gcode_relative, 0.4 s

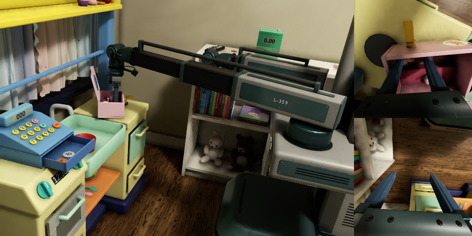R 451 -260 27, 0 0 -100, 0 100 0, 80. L 826 -101 26, 0 0 -100, -44 90 0, 45. Camera 242 1170 590, 21 -89 -40, -96 -27 10

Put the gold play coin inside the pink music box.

T1 G91 G1 X0.6 Y-0.3 Z10.1
T2 G91 G1 X-0.3 Y-0.2 Z10.1 A0.0 B0.0 C0.0 S52.3
